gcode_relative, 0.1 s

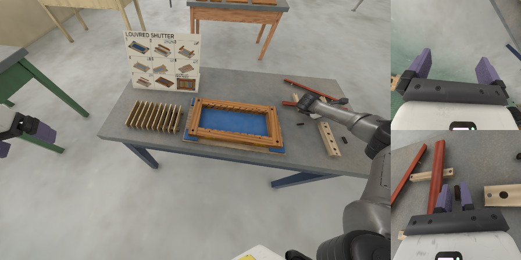R 382 -824 23, -27 -83 -49, -92 38 -13, 21. L 501 323 290, 0 0 -100, 0 -100 0, 94. Base. Head -21 60. Camera 222 -24 587, 47 -18 -87, -36 -93 0

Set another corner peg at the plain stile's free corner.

T1 G91 G1 X0.0 Y-0.5 Z-2.6 A0.0 B0.0 C-0.2 S20.8
